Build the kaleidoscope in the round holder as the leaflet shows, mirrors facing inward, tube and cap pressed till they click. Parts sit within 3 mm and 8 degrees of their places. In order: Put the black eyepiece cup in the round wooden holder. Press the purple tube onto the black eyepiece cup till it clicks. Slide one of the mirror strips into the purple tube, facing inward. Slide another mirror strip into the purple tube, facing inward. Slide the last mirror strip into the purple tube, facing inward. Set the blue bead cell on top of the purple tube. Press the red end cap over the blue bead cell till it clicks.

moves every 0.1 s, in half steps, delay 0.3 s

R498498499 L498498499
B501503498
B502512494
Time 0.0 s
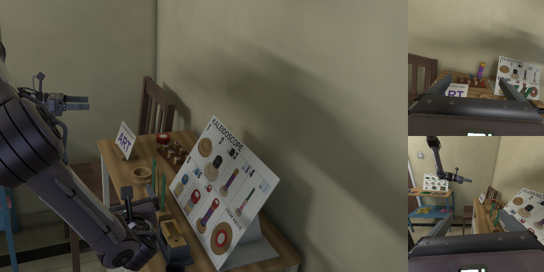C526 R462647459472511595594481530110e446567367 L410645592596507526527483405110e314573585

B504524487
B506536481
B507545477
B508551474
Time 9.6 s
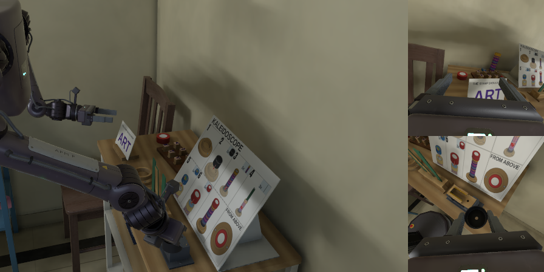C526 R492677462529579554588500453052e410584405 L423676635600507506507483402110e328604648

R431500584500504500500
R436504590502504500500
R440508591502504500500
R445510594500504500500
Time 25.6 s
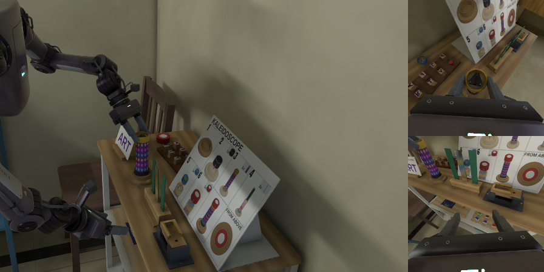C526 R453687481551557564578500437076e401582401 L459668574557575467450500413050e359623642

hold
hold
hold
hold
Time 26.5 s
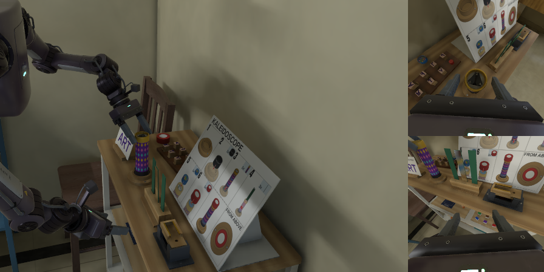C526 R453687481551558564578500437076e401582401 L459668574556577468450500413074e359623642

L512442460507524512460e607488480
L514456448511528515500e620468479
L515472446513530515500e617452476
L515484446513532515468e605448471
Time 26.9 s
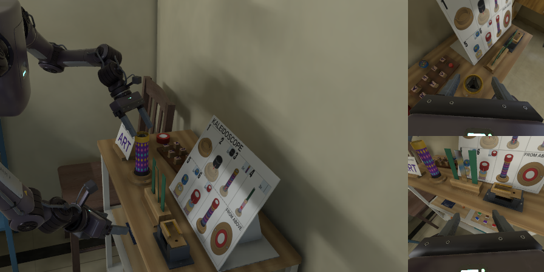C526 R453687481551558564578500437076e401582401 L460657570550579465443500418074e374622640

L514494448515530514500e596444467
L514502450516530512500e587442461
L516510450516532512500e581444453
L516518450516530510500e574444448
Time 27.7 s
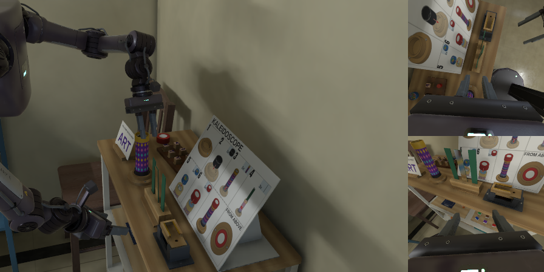C526 R453687481551558564578500437076e401582401 L468655548518593469413500450028e411601626

hold
hold
hold
hold
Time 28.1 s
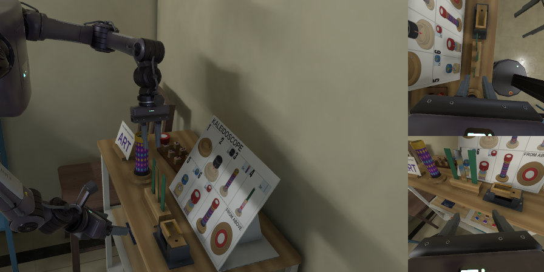C526 R453687481551557564578500437076e401582401 L471659541510596475407500463028e419593617

hold
hold
L500500502
hold
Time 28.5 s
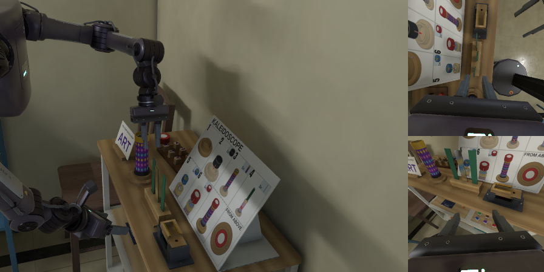C526 R453687481551558564578500437076e401582401 L471659541511596475407501463028e419593617

hold
hold
L500512492e507494489
L504528482498498500500e513490480
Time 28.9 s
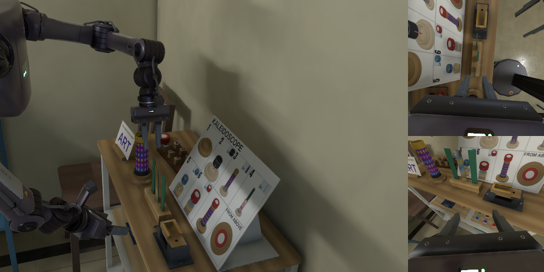C526 R453687481551557564578500437076e401582401 L471659541511596475407500463028e419593617

L506536483e510492484
L505536489500498500500e510492484
L501532496e507496487
L498524500e502508492
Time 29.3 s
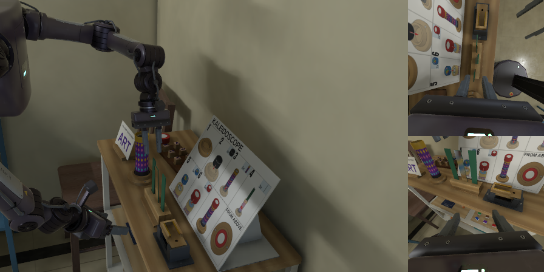C526 R453687481551557564578500437076e401582401 L472664538511596474407500462028e421592614

L496514501
hold
hold
hold
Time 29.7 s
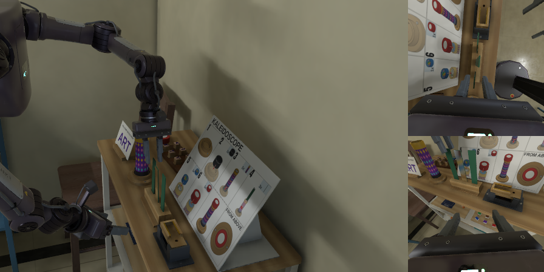C526 R453687481551557564578500437076e401582401 L473670537510596475408500462028e421592613

hold
hold
L495498503
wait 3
L498498501500500500472
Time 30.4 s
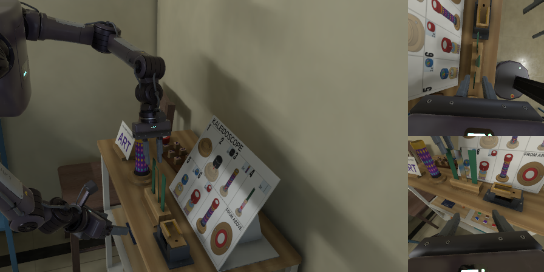C526 R453687481551557564578500437076e401582401 L472670537511596475408500462028e421592613

hold
hold
hold
hold
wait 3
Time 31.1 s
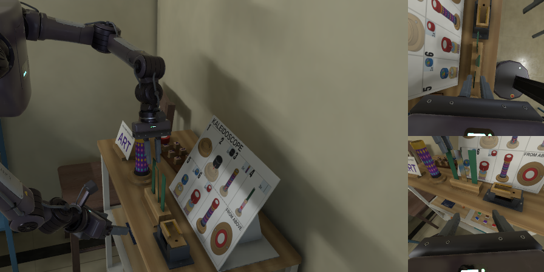C526 R453687481551557564578500437076e401582401 L472670537511596475408500462011e421592613

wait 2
L498472501
L498442501
L497418503500502500500e507438504
L495402505500504500500e507406506
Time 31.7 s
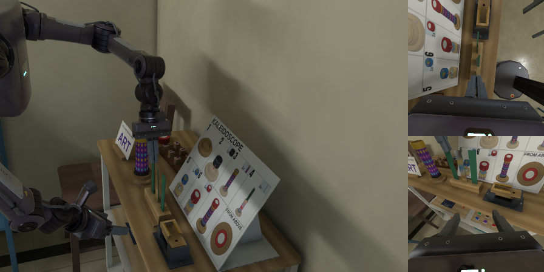C526 R453687481551558564578500437076e401582401 L472668537511596475408500462002e421591614

L493396511500508500500e498392510
R498498501 L490398518500512502500e490400508
L485400527500520502500e481408510
L482408535500528500500e474420514
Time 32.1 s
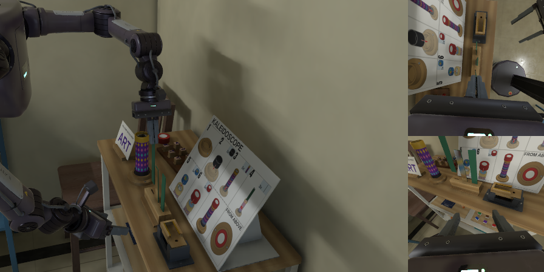C526 R453687481551557564578500437076e400582401 L472647538510596474406500465002e422573616

L480422542500532500500e472436516
L477438544500534500500e470442515
L475456543500536500500e472454514
L475470545500536500500e473460512
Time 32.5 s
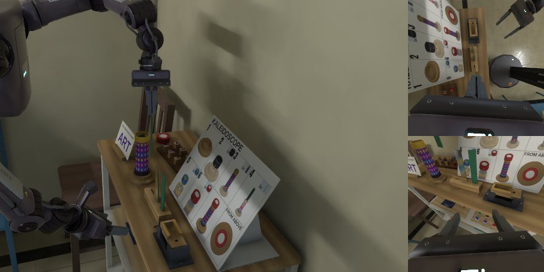C526 R453687481551557564578500437076e401582401 L469627545505596473401500484002e416555620

L477482546500536500500e475464509
L479486546500536500500e480474508
L477492546500536502500e484482507
L477498546500536500500e484486507
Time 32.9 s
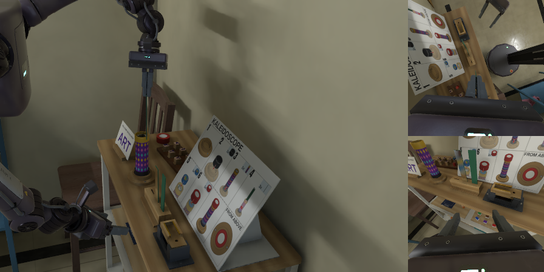C526 R453687481551557564578500437076e401582401 L464620555497596473401501512002e408545624

L477502546500534500500e483480502
L477504546500534500500e482472498
L477506546500536500500
L477512544502534500500
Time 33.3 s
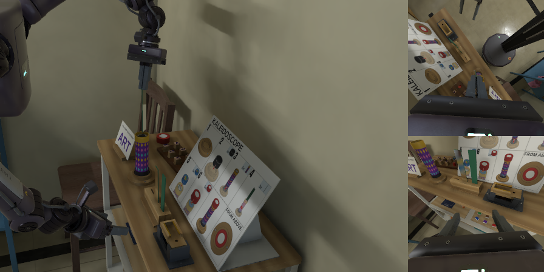C526 R453687481551558564578500437076e401582401 L459619565489596474408500538002e404541626

L484524533502524500500
L489534520500514500500
L493526511500506500500
hold
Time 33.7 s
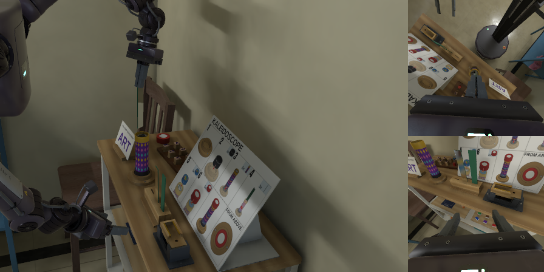C526 R453687481551557564578500437076e401582401 L456622573484596478418500558002e401538626

hold
hold
L498508500
L498520500
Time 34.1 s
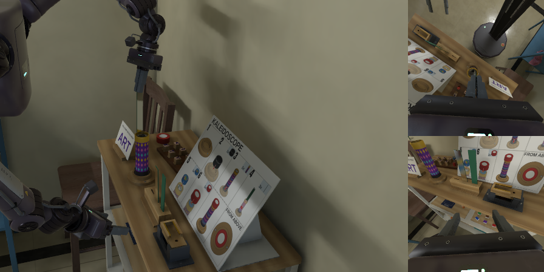C526 R453687481551557564578500437076e401582401 L455626575483596478421500561002e402539627

L498522501
L498520501
hold
hold
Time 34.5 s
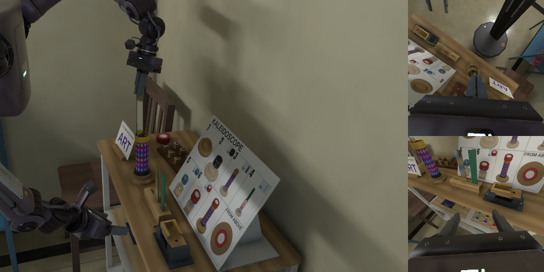C526 R453687481551558564578500437076e401582401 L455629575483596478421500561002e403541627

hold
L498520501
L498544501
L497562503
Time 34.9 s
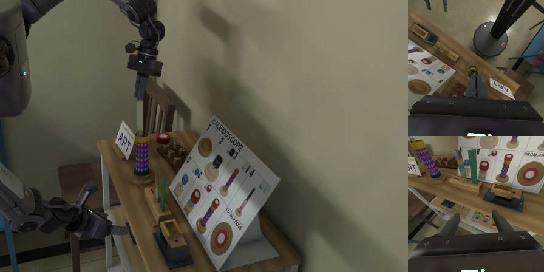C526 R453687481551557564578500437076e401582401 L455631575483596479421500561002e403542627

L497570503
L498572501
L498572501
L496566501
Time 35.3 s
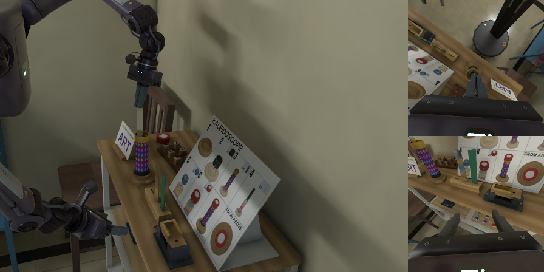C526 R453687481551558564578500437076e401582401 L455644575483596478421499561002e407548628

L496558499
L498544501
L498530501500500498540
L498514501499500498540
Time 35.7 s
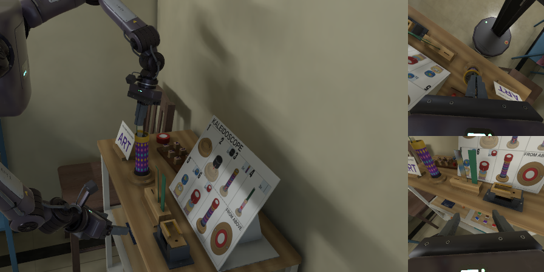C526 R453687481551557564578500437076e401582401 L455657575483596478421499561002e410554628

L498502501498500500540
L498498501500500500540
L496498501500500500540
L498498501500500500540
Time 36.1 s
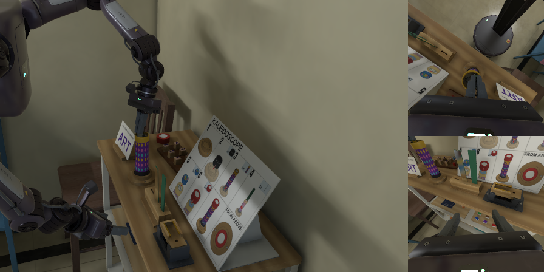C526 R453687481551557564578500437076e401582401 L455663575483596478421500561002e411558627

L498500501500500500529
hold
hold
hold
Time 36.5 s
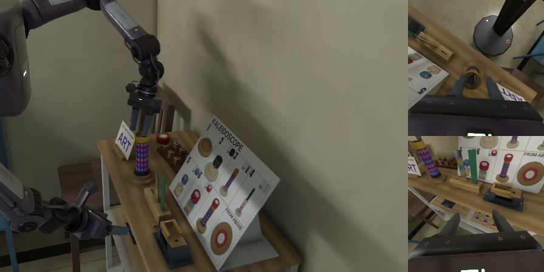C526 R453687481551557564578500437076e401582401 L455663575483596478421500561062e412558627

L498498501
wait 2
L500482492498494501500
L505470481495486503466
L512478466495478503500
L517492453493470504500
L518498449488466505500
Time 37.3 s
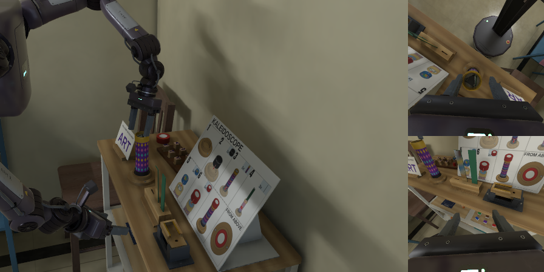C526 R453687481551557564578500437076e401582401 L456661573483596476419500559062e411558628

L520498449489466504500
L520496451489466504500
L520496449487466503500
L518498449487466501500
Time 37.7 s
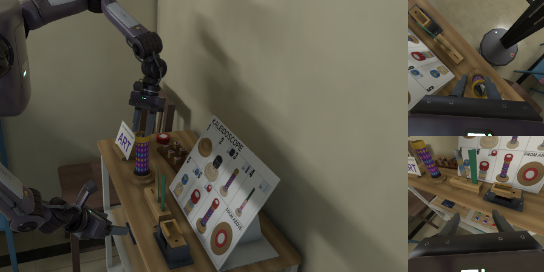C526 R453687481551558564578500437076e401582401 L460659563486593467408500538028e413563627

L520498449490466500500
L522496450490466500500
L522496450488466499500
L520498449488466499500
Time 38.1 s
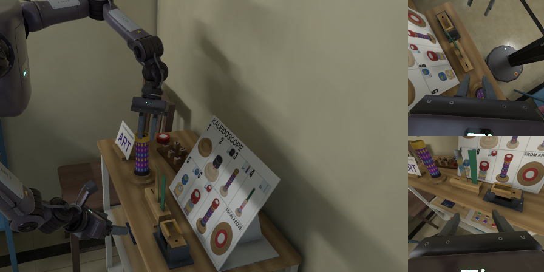C526 R453687481551557564578500437076e401582401 L465659551494590456401500513028e414569627

L522498452488466499500
L522496452488466497500
L521496454489468495500
L517496461491474496500
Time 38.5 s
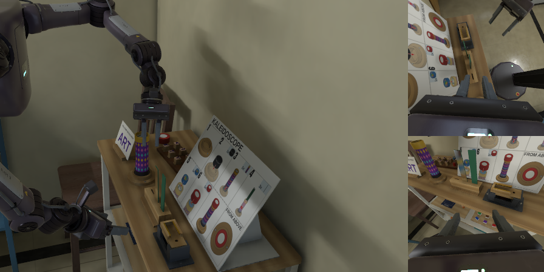C526 R453687481551558564578500437076e401582401 L470658541505586450401500490028e415574627

L513498472493480496500
L505498487
L499498498498496500500
hold
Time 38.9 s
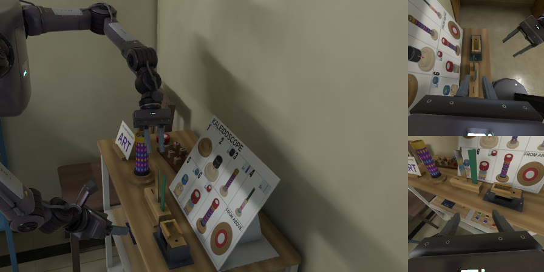C526 R453687481551558564578500437076e401582401 L475658531519582446406500466028e416580625

hold
L500514492500502500500
L504530484e516508475
L504536484e517512473
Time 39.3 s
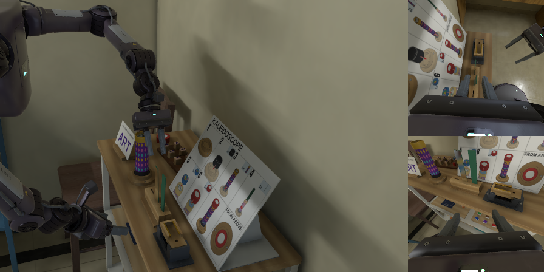C526 R453687481551558564578500437076e401582401 L476658529523581445408500461028e416581625

L503534488500500498500e511518480
L499532496e508518485
L498526500e505520489
L498514501
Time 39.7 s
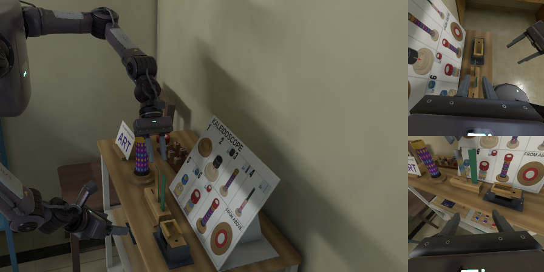C526 R453687481551557564578500437076e401582401 L477664525522581445407500462028e419584620

hold
hold
hold
L497498503500500500472
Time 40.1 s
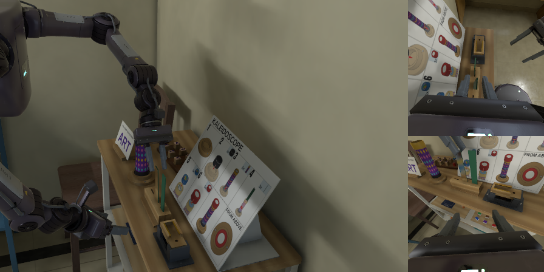C526 R453687481551557564578500437076e401582401 L477669525522581445407500462028e419586619

hold
L498498501
hold
hold
hold
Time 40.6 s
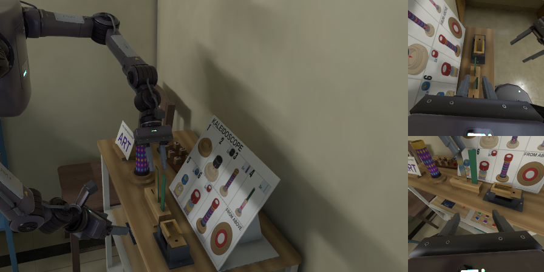C526 R453687481551558564578500437076e401582401 L477669525522581445407500462023e419586620

hold
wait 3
L498472501
L498444501
L497420503
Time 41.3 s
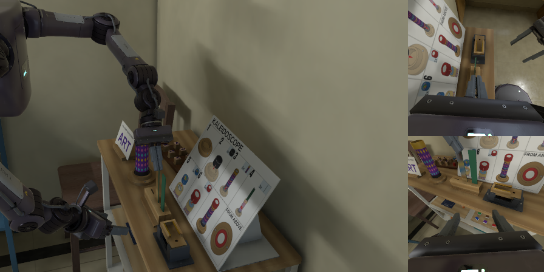C526 R453687481551557564578500437076e401582401 L477669525522581446407500462002e419586620

L495404505
L493398513
L491400520
L487404530
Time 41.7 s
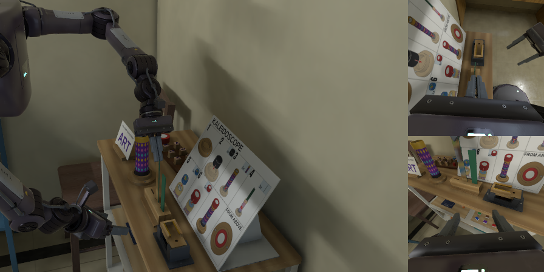C526 R453687481551557564578500437076e401582401 L477656525523581445407500462002e418578622

L485408539
L481418553
L476430566
L470448581e445474549
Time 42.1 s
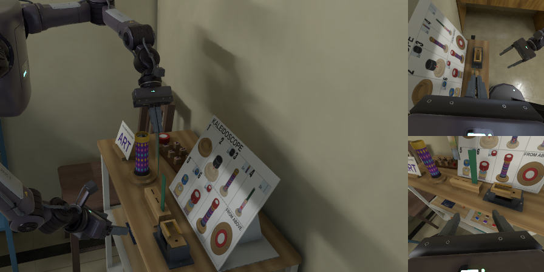C526 R453687481551557564578500437076e401582401 L476634530523581446407500462002e413568629

L468466591
L465482595
L465492595500502500500
L467504595
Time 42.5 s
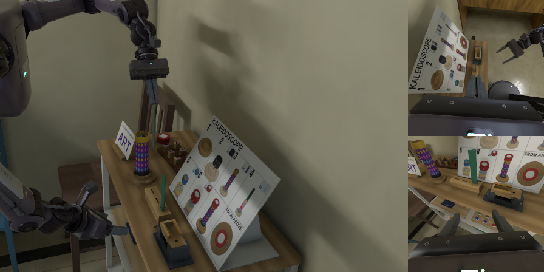C526 R453687481551557564578500437076e401582401 L471620546523581446407500462002e400563640

L469512587
L477526560
L487538530
L495526511
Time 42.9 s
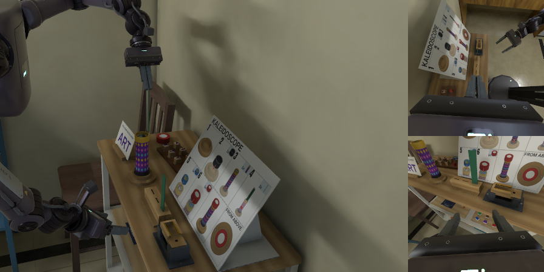C526 R453687481551557564578500437076e401582401 L464619565522581445407500463002e388564649

hold
L498500500
hold
hold
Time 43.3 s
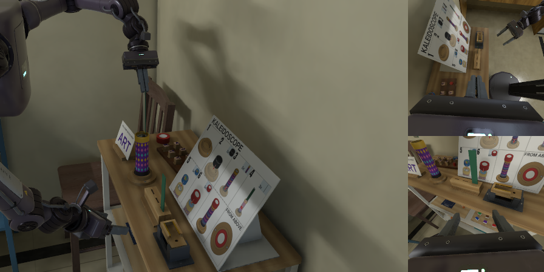C526 R453687481551558564578500437076e401582401 L461625574522581445407500463002e382568652

hold
L498510501
L498520501
L498522501
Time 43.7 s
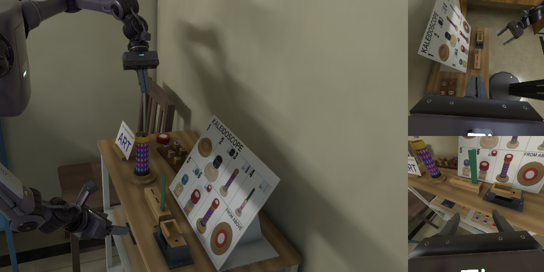C526 R453687481551557564578500437076e401582401 L461625573522581445407500463002e382568652

L498518501
L498510501
hold
hold
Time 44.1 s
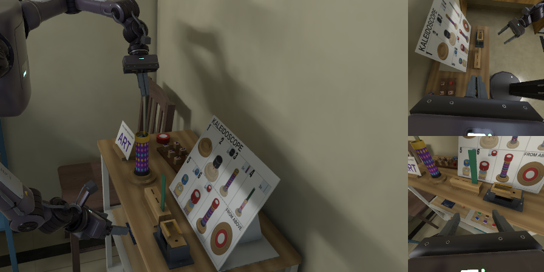C526 R453687481551558564578500437076e401582401 L461629574522581445407500463002e382569652

hold
L498520500
L498544500e509508496
L498560501
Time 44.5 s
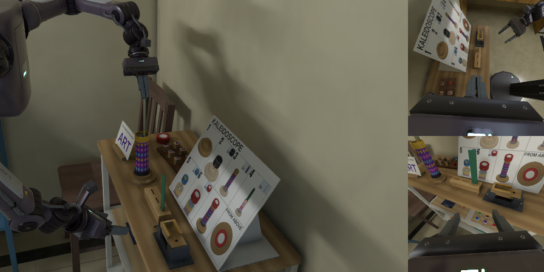C526 R453687481551557564578500437076e401582401 L461630574522581445407500463002e382569652

L498568501
L496572501
L498570501
L498566501
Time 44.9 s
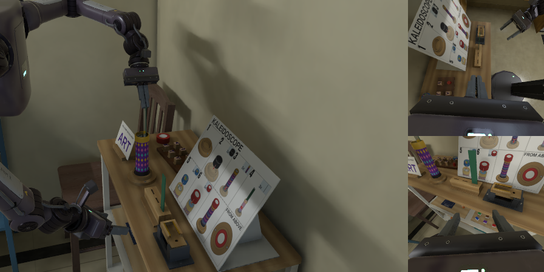C526 R453687481551557564578500437076e401582401 L462641574522581445407500463002e383571652

L498558501
L498544501
L496530501500500500540
L496514501500500500540
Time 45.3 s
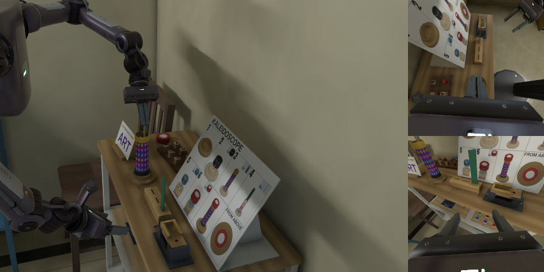C526 R453687481551558564578500437076e401582401 L462658574522581445407500463002e386579651

L498502501500500500540
L498498500500500500540
L498498500500500500540
L498498500500500500540
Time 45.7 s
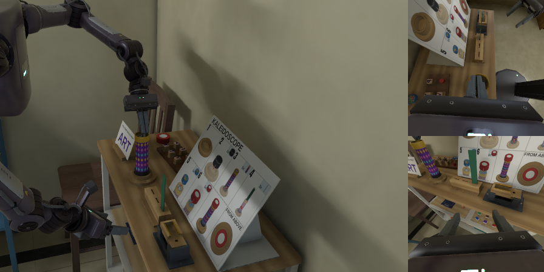C526 R453687481551558564578500437076e401582401 L461662574522581445407500463002e386581651

L498498501500500500532
hold
hold
hold
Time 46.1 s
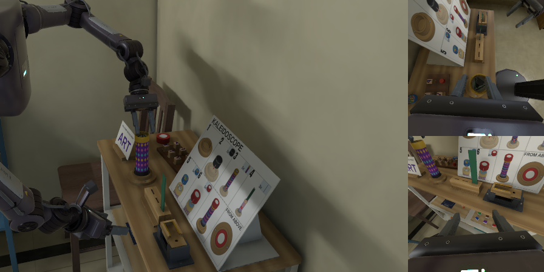C526 R453687481551558564578500437076e401582401 L461662574522581445407500463043e386581651

hold
hold
L504484484
L511470463500500500466
L520478433499500498500e551492475
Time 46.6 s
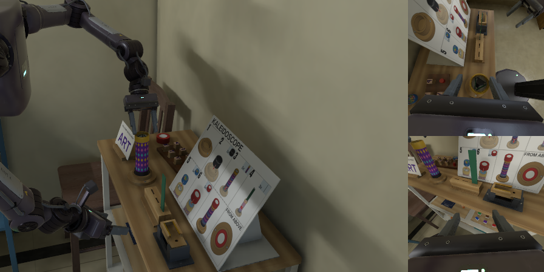C526 R453687481551558564578500437076e401582401 L461662574522581445407500463062e386580651

L530492408
L532498399
L535496397498498500500
L532496399
